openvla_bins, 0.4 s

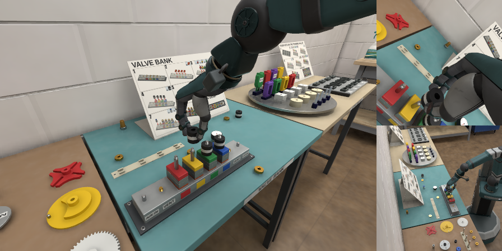R 10 12 399, 2 88 48, -70 -33 64, 21, tips 15 27 125, 25 61 127, 7 63 125. Base. Camera 360, -2 -88 -47

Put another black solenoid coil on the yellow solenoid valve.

126 132 132 123 135 139 17 128 128 128 128 128 128 128 128 128 128 128 128
